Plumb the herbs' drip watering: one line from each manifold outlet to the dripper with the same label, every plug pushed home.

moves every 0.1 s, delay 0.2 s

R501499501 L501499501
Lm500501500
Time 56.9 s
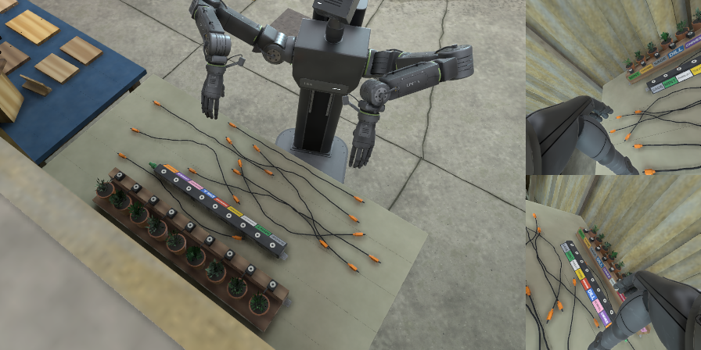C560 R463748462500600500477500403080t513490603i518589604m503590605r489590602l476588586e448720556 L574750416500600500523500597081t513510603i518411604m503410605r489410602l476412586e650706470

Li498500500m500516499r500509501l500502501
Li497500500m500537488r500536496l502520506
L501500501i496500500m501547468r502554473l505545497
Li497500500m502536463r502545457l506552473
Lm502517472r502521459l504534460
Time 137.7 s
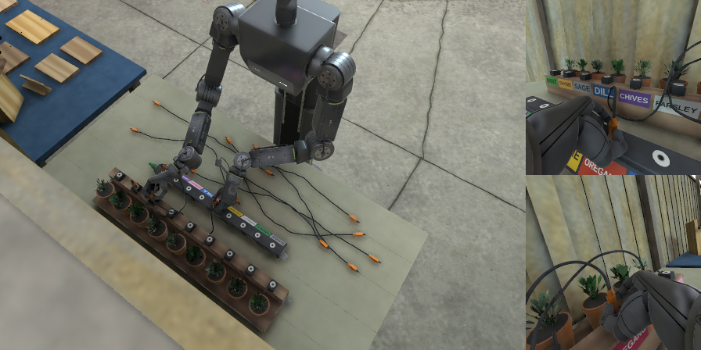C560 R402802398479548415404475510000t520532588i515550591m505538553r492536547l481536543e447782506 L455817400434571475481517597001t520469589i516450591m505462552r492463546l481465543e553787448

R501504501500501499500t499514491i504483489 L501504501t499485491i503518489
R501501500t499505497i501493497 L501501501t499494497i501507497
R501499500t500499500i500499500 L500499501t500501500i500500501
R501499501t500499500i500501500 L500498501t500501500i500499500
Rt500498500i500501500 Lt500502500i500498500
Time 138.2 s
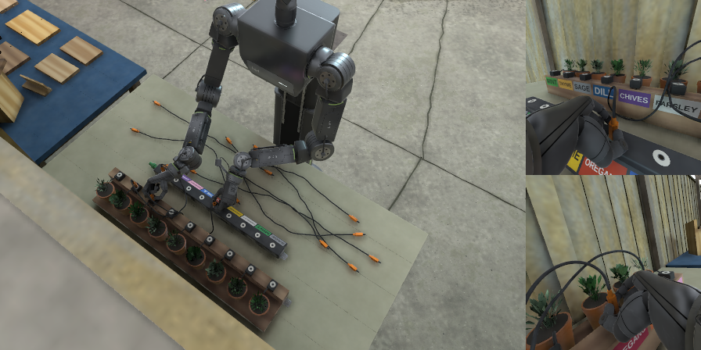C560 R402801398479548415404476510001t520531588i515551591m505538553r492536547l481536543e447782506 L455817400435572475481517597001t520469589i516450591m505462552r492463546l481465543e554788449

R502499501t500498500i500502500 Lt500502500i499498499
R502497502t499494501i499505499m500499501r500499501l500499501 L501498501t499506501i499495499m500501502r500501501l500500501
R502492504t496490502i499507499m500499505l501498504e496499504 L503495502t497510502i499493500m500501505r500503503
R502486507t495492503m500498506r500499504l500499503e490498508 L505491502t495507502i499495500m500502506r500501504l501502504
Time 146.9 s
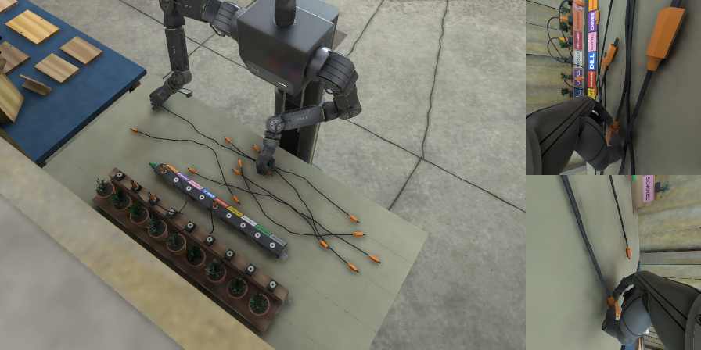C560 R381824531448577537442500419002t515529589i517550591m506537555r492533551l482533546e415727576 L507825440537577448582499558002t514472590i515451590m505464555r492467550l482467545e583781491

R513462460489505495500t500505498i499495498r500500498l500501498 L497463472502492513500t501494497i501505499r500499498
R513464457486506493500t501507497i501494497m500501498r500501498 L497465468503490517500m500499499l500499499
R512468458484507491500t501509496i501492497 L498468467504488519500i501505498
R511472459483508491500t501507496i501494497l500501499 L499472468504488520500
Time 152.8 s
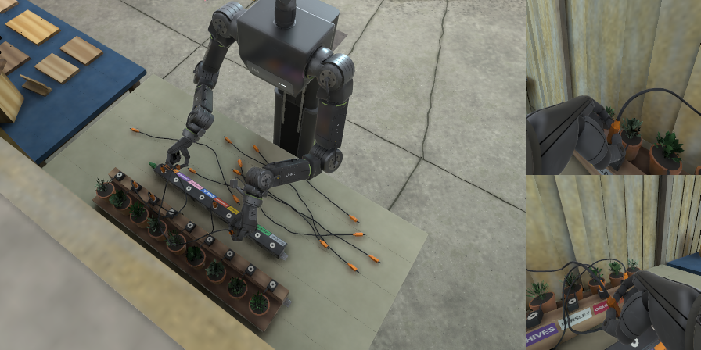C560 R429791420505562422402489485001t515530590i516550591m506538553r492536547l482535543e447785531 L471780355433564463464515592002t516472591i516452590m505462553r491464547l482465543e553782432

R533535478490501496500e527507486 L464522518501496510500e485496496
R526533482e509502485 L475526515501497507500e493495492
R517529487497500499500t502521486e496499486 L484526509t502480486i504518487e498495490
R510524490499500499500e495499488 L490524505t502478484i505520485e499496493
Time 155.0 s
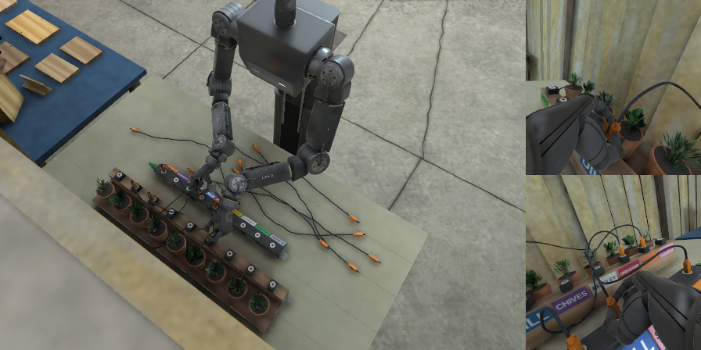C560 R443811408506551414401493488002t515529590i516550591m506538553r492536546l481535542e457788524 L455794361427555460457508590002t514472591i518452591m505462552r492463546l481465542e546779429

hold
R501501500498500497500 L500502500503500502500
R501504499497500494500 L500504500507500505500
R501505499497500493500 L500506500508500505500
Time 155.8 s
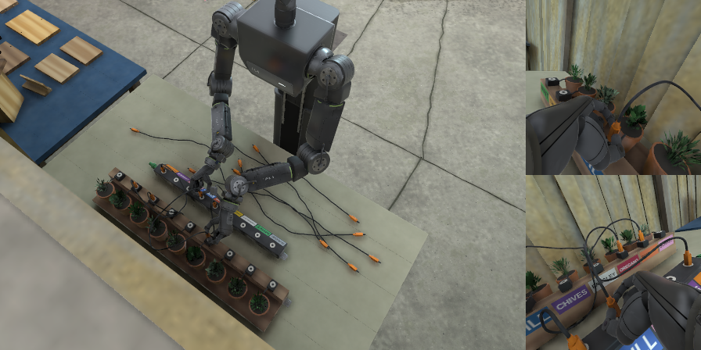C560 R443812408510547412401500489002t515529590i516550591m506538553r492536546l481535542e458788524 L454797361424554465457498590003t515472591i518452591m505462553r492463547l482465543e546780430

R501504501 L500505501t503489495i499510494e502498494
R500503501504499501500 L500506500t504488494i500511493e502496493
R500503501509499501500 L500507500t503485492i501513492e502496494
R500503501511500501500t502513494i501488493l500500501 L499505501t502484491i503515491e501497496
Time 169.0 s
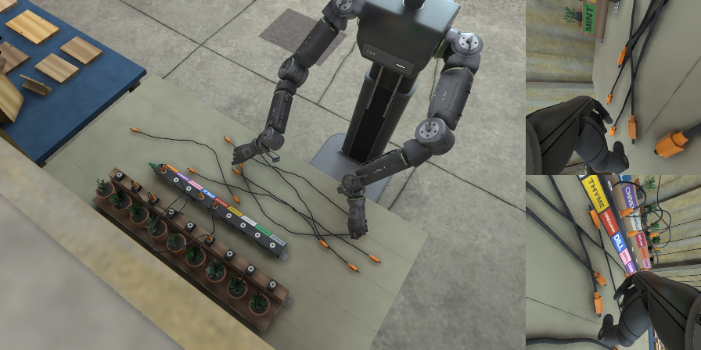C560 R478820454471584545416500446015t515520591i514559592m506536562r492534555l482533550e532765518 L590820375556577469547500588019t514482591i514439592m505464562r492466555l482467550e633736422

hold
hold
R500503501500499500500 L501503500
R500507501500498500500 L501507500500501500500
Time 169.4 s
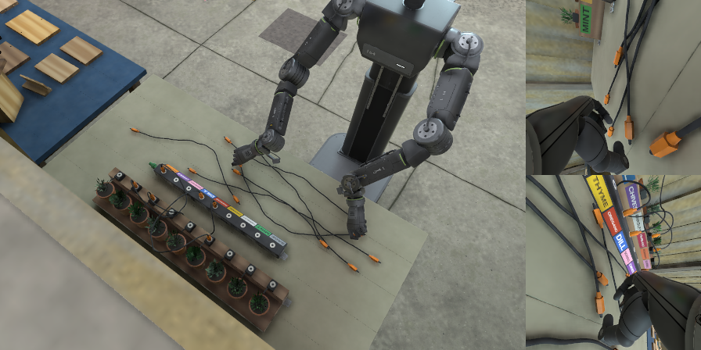C560 R478821454471584546416500446015t515520591i514559592m506536562r492534555l482533550e532765518 L590820375557576469548500588019t514482591i514439592m505464562r492466555l482467550e633736422

R500512501500497501500 L501512500500502500500
R500514501500497501500 L501514500
R500514501500497500500 L501514501500502501500
R499512501 L501512501
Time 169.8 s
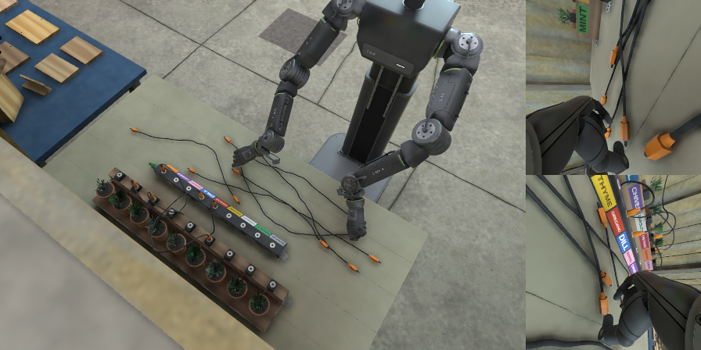C560 R478824454469584545417500444015t515520591i514559592m506536562r492534555l482533550e533766518 L590824374556576468549500587019t514482591i514439592m505464562r492466555l482467550e633739423

R500508501500499500500 L501509500e499512505
R500505501 L501506500e500511504
R501503501 Le501509503
hold
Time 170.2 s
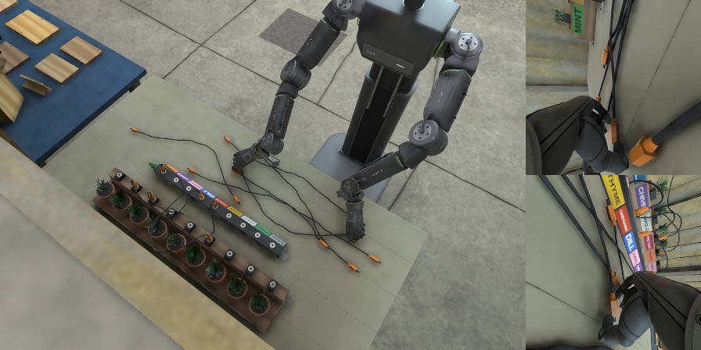C560 R477828454469584545418500443015t514520591i514559592m506536562r492534555l482533550e533766517 L590828374555577468550500586019t513483590i514439591m505464562r492466555l482467550e632742425

hold
Rt500503500i500497500 L501501501t501497500i500503500
Rt500505500i500495500 Lt501495500i500505500
hold
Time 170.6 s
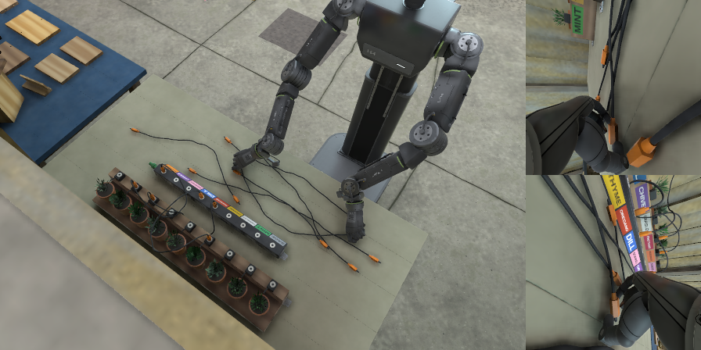C560 R477828454468584545418500443014t514520590i514559591m506536562r492534555l482533550e534766516 L590828374555577467550501586018t513482590i514439591m505464562r492466555l482467550e633743425

Rt501503500i501495500 Li501505500
Ri501495500 Li501505500
Rt501501500
Rt500502500i500496500 Lt501498500i501505500
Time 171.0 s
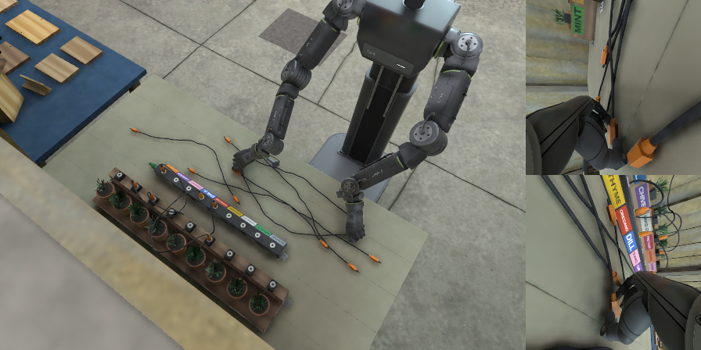C560 R477828454468584544418500443008t514525590i515554591m506536562r492534555l482533550e534766516 L590828374555577467550501586012t514478590i514443591m505464562r492466555l482467550e633743425

Rt500503500i500496500 Lt501497500
Rt501499500i500500501 Li501504500
Rt501504498i501496498m500500499r500500499l500500499 Lt500497500i500504500
Rt502509496i502491496m500500497r500500497l500500498 Lt501501500i500500501
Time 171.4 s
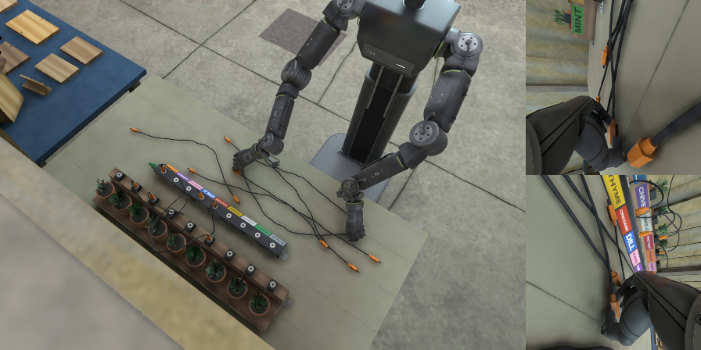C560 R477828454468584544418500443006t514526590i515552591m506536562r492534555l482533550e534766516 L590827374555577467550501586008t514476590i515447591m505464562r492466555l482467550e633743425

Rt502512494i502489494l501500498 Lt501497498i501504498m500500499r500500499
Rm500500497l501500498 Lt502491496i502509496m500500497r500500497l500500498
Rt502512495i501491496m500500497r500500498l501500498 Lt501488495i502512494
Rr500500498 L501501501m500500497l501500498
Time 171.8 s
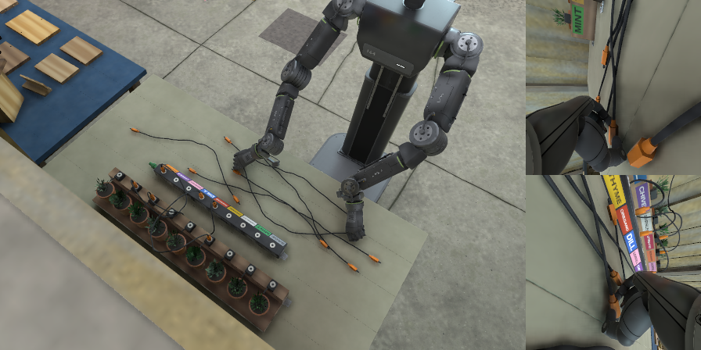C560 R477828454469584545418500443002t514527589i516549589m506536559r492534553l483533548e534766516 L590828374555577467550501586005t514474589i516449590m505464561r492466554l482467549e633743425

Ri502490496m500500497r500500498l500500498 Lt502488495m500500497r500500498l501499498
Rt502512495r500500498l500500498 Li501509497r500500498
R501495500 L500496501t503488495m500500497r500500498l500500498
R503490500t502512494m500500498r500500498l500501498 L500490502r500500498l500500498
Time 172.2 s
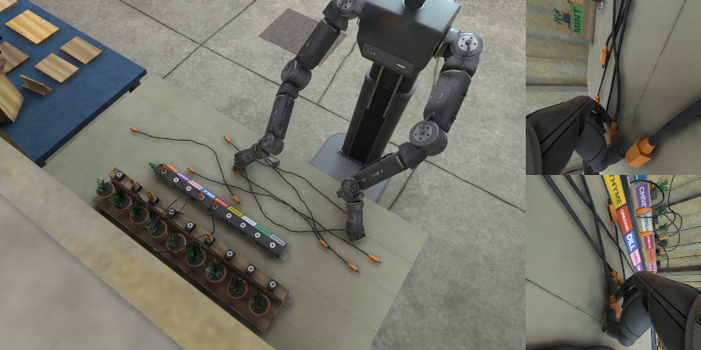C560 R477828454469584545418500443002t514528590i516549590m506537555r492533551l483533546e534766516 L590828374555577468550500586003t514473589i515451589m506464557r492466551l483466547e633743425

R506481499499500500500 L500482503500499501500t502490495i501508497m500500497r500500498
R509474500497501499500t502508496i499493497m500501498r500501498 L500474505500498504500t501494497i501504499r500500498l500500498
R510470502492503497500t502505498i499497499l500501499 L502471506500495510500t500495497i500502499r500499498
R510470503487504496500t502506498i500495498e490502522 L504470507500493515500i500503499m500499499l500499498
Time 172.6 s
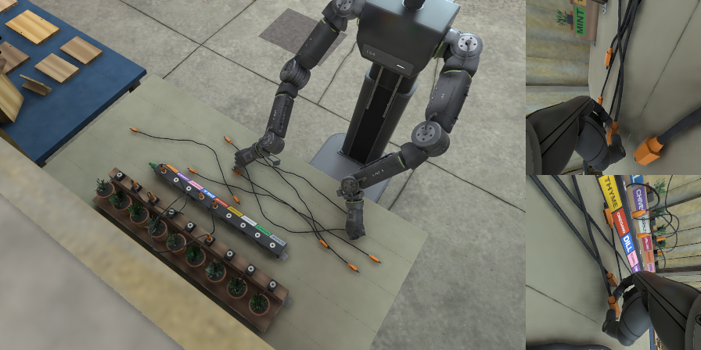C560 R478823453469584544418499443002t514528590i517549591m506537554r492534548l482534544e532767519 L590823375554578468550501587003t515473590i515451590m506464554r492466549l482466545e635740422

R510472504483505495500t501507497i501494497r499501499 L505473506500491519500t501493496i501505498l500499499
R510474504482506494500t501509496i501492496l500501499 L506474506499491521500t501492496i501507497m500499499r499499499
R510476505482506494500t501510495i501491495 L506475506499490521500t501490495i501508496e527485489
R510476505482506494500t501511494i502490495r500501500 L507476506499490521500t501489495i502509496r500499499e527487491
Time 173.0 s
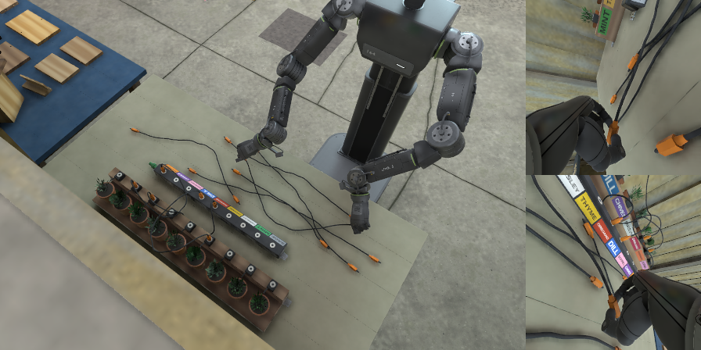C560 R482814454476592530415494448002t515528590i515549591m506538553r491535547l482535543e529768528 L590814377541587472541510591004t515473590i515451590m506463553r492465548l482465543e644733417

R510477505482506494500t501512494i502489494 L507477506500491521500t501488493i502509495e527488492
R510478505482506494500t502513494i503488494r500501500 L508479506500491521500
R510480506482506494500 L509480506500491521500t501488494i501509496
R510480506482505495500t501511495i502490495 L509480506500490521500t502487494i501510496
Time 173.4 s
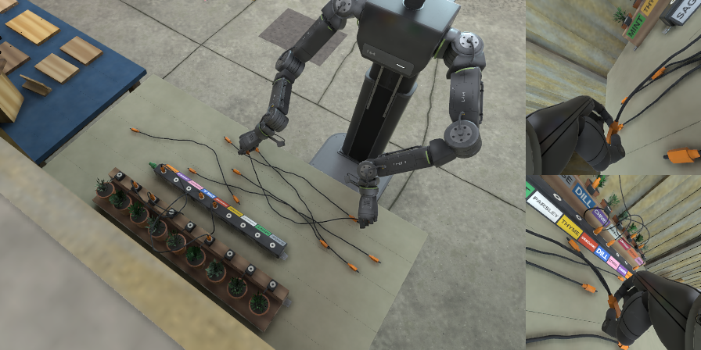C560 R486807455484598510411490456002t515529590i515549591m506538553r491536547l482535542e529770535 L592807379521595475527519594003t514472589i516451590m506462553r492464547l482465543e654729414

R511481506482505495500t501507497i501493497 L509480506500490521500t502489495i501509497
R511481506482505495500t501505498i501495498 L509481507499490521500t502490495i501508497
R511481506482506494500 L509481507499491521500t502491496i501507497
R511482506482506494500 L509482507499491521500t501494497i500504498
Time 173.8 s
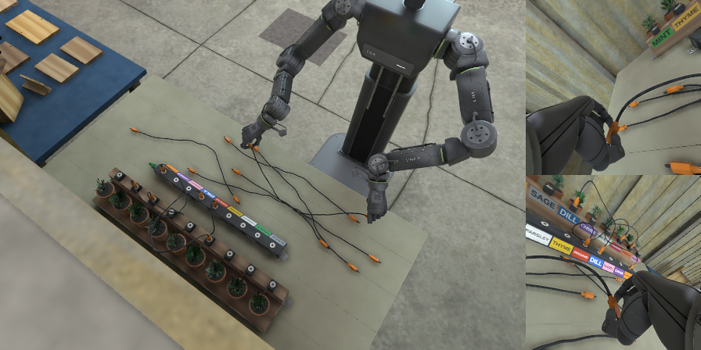C560 R489800456490599490408487464002t515528590i515549591m506538553r491536547l482535542e530773543 L594800381499597476510524597003t514472590i516451591m506462553r492464547l482465543e664728413

R511482507481506494500e507505518 L510482507500491521500e525498502
R511482507481506494500 L510482507500491521500
R511481507482505494500 L510481508500491521500
R512482507482505494500 L510481508499491521500
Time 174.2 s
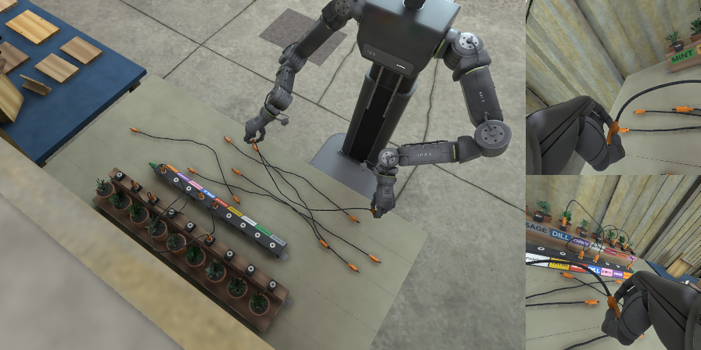C560 R493794457495595469405487473002t515528590i515549591m506538553r491536547l482535542e533775549 L597794383478594474493525597003t514472590i515451591m506462553r492464547l482465543e674727414

R512481507482505494500 L510481508499491521500
R513481507481506495500 L511482508499490522500
R513481507482506495500 L511481509500490522500
R514481507482506495500 L512481509500491521500
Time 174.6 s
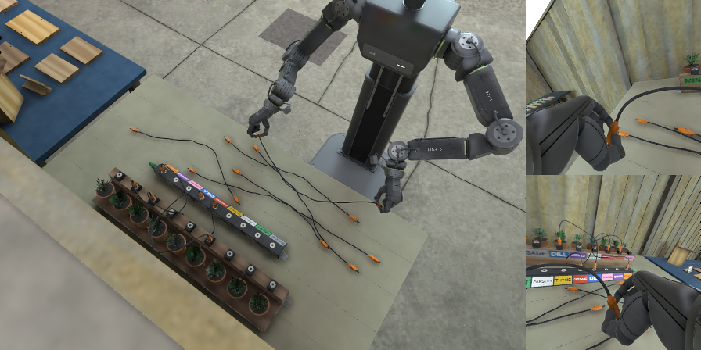C560 R497787458499586450402489482002t515528590i515549591m506538553r491536547l482535542e537778555 L599787385459586470477522595003t514472590i515451591m506462553r492464547l482465543e682728415

R513482507484505495500 L511482508499492519500
R512484506486504495500 L510484507499493516500
R510488505489503496500 L507487506499495512500e509498503
R507491504492502498500 L505490505500496508500
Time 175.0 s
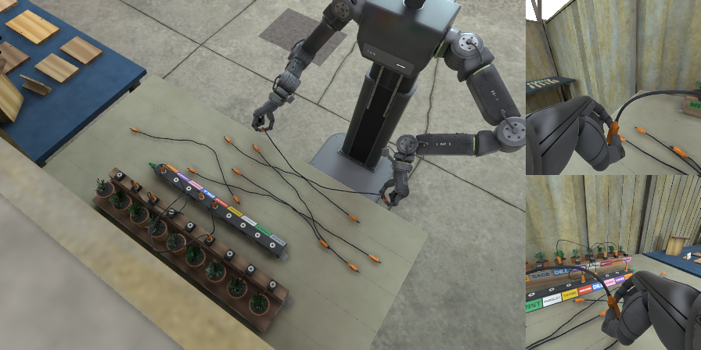C560 R502781460500575434401492490002t515528590i515549591m506538553r491536547l482535542e544781559 L602781388443574465463515592003t514472590i515451591m506462553r492464547l482465543e689729418

R504494502 L503494504500498505500
R502497502498501500500 L501497502
hold
hold
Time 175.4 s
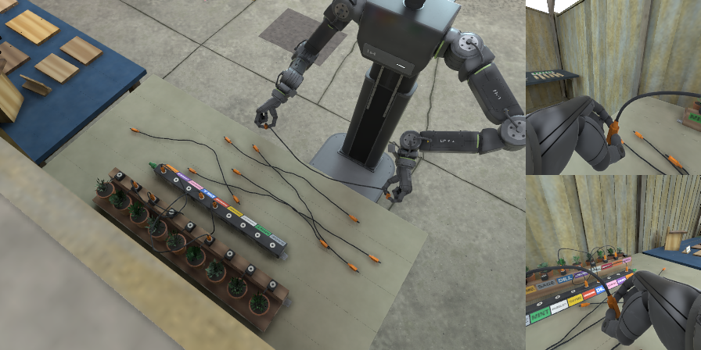C560 R503778460500570429401493493002t515528590i515549591m506538553r491536547l482535542e546782560 L603778389439570463459512590003t514472590i515451591m506462553r492464547l482465543e691728418

hold
hold
hold
B505497500
B514493500
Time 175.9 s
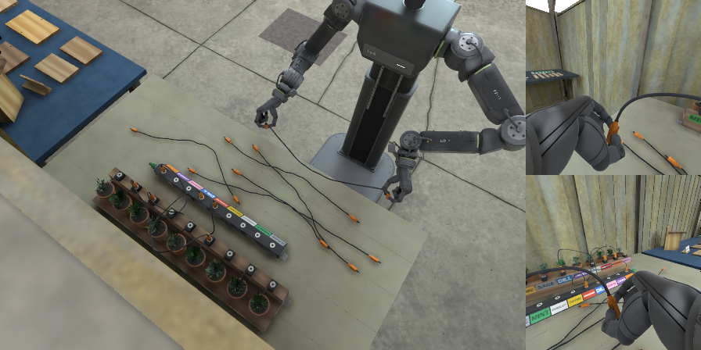C560 R503778460500570429400493493002t515528590i515549591m506538553r491536547l482535542e546782560 L603778389439570463459512590003t514472590i515451591m506462553r492464547l482465543e691728418

B524487500
R496502498500500499500 B534483500
B542478500
B549475500
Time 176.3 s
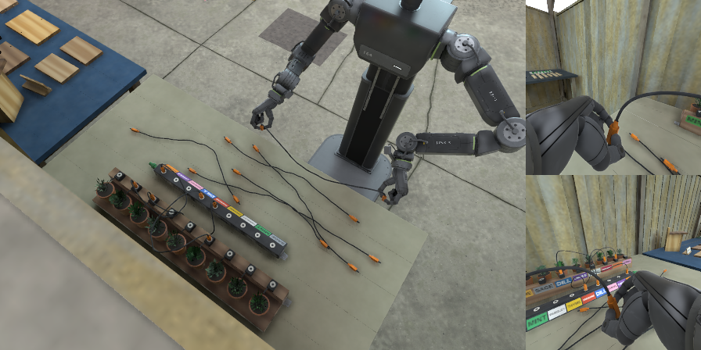C560 R495778456500570429401493493002t515528590i515549591m506538553r491536547l482535542e538782555 L595778385439569462459512590003t514472590i515451591m506462553r492464547l482465543e682728414

B554472500
B558470500
B559469500
B559469499
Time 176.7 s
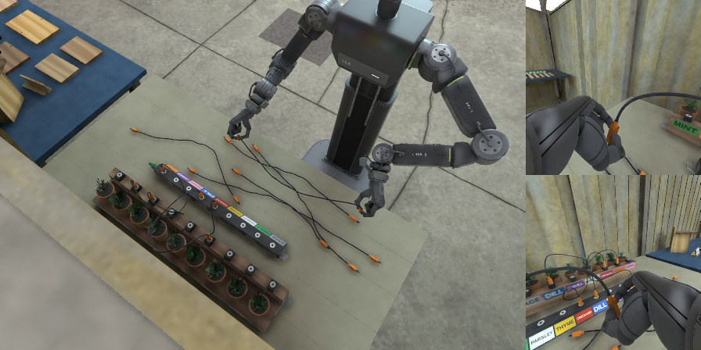C560 R473778444500570429400493493002t515528590i515549591m506538553r491536547l482535542e516782543 L573778373439570463459512590003t514472590i515451591m506462553r492464547l482465543e660728402

B557470499
B553472500
B547476500
B540480500
